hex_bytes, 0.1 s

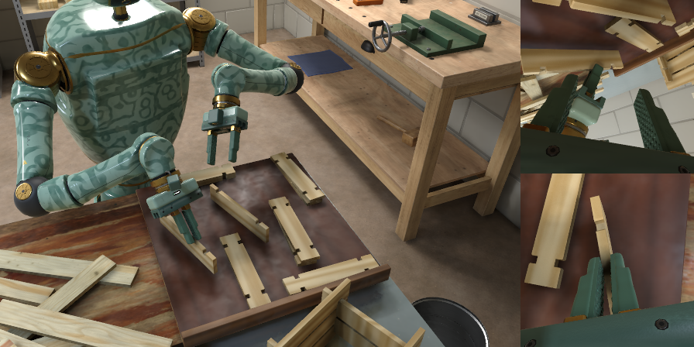R -151 781 774, 41 78 -48, -75 -1 -66, 9. L -93 694 953, -6 62 -78, 81 -43 -40, 57. Base. Camera 856, 0 61 79, 100 0 0

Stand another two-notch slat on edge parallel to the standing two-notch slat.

7EA80180B800800800FF98008008008008008007AB800800800
